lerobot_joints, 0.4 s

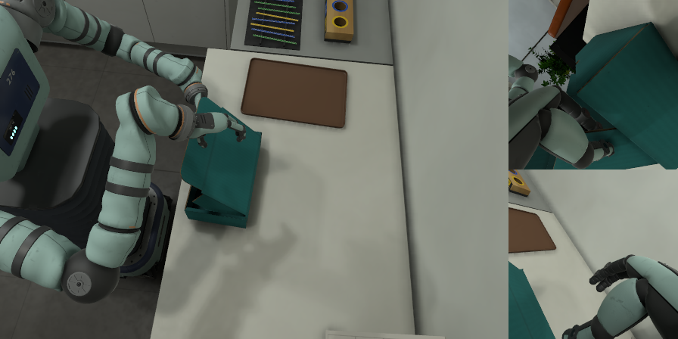R joints 79 35 -43 108 79 -111 89, 539 -14 269, 16 5 -99, 93 33 17, 62, tips 13 2 105, 18 77 106, 3 76 105. L joints 17 32 -19 106 110 -34 -143, 525 110 104, 94 -34 -5, 33 94 -3, 0, tips 13 -21 104, 17 -31 101, 4 -32 102. Torso joints 230. Base. Camera 627 -388 941, -2 42 -91, 99 10 3
{"right_j1.pos": 78.6, "right_j2.pos": 35.4, "right_j3.pos": -43.0, "right_j4.pos": 107.7, "right_j5.pos": 79.5, "right_j6.pos": -110.5, "right_j7.pos": 88.6, "right_grip.pos": 77, "right_thumb_x.pos": 12.9, "right_thumb_y.pos": 1.8, "right_thumb_z.pos": 104.7, "right_index_x.pos": 17.8, "right_index_y.pos": 76.8, "right_index_z.pos": 105.6, "right_middle_x.pos": 3.1, "right_middle_y.pos": 76.2, "right_middle_z.pos": 105.2, "left_j1.pos": 16.9, "left_j2.pos": 32.3, "left_j3.pos": -18.7, "left_j4.pos": 106.0, "left_j5.pos": 110.0, "left_j6.pos": -34.2, "left_j7.pos": -143.1, "left_grip.pos": 0, "left_thumb_x.pos": 12.9, "left_thumb_y.pos": -21.0, "left_thumb_z.pos": 104.0, "left_index_x.pos": 16.6, "left_index_y.pos": -31.3, "left_index_z.pos": 101.1, "left_middle_x.pos": 4.2, "left_middle_y.pos": -32.1, "left_middle_z.pos": 101.7, "t1.pos": 230.2, "forward.pos": 0.0, "left.pos": 0.0, "turn_left.pos": 0.0}

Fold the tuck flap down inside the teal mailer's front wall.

{"right_j1.pos": 82.1, "right_j2.pos": 27.0, "right_j3.pos": -47.0, "right_j4.pos": 101.3, "right_j5.pos": 74.7, "right_j6.pos": -109.9, "right_j7.pos": 91.4, "right_grip.pos": 77, "right_thumb_x.pos": 12.7, "right_thumb_y.pos": 1.8, "right_thumb_z.pos": 104.6, "right_index_x.pos": 17.8, "right_index_y.pos": 76.1, "right_index_z.pos": 105.4, "right_middle_x.pos": 3.2, "right_middle_y.pos": 76.3, "right_middle_z.pos": 105.2, "left_j1.pos": 16.9, "left_j2.pos": 32.1, "left_j3.pos": -18.5, "left_j4.pos": 105.9, "left_j5.pos": 110.7, "left_j6.pos": -34.6, "left_j7.pos": -143.7, "left_grip.pos": 0, "left_thumb_x.pos": 14.9, "left_thumb_y.pos": -49.4, "left_thumb_z.pos": 93.8, "left_index_x.pos": 13.8, "left_index_y.pos": -16.6, "left_index_z.pos": 90.5, "left_middle_x.pos": 6.1, "left_middle_y.pos": -18.1, "left_middle_z.pos": 88.7, "t1.pos": 230.1, "forward.pos": -0.1, "left.pos": -0.1, "turn_left.pos": 0.0}
